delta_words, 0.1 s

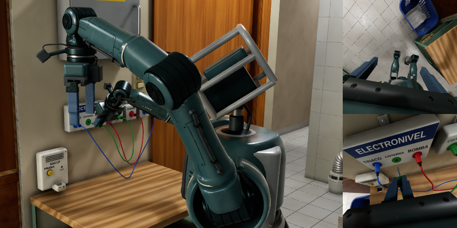R -284 422 1728, -51 72 47, 69 1 72, 13. L -200 222 997, 0 100 0, 10 0 99, 110. Base. Camera 690, 0 21 98, 100 -2 0

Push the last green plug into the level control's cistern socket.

R left 3 up 1 away 4 tipaway 0 close 13 L right 0 B500500500
